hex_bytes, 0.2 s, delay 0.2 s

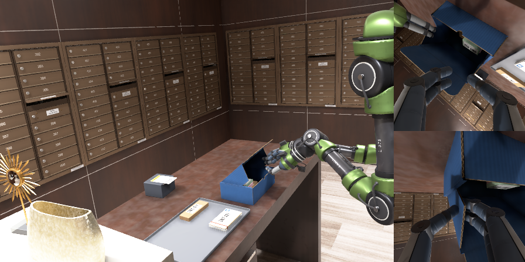R 288 599 1522, -86 46 22, -22 5 -97, 0, tips 0 -8 144, 12 9 147, -12 6 146. L 262 524 1277, -47 41 78, -54 56 -62, 26, tips 0 22 145, 12 -21 147, -12 -21 146. Base. Camera 723, -3 26 96, 100 10 0

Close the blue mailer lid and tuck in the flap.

800800800800800800FFF8008008008008008008008008008AE6399008657D642ACAF800800800800800800800800800800800800
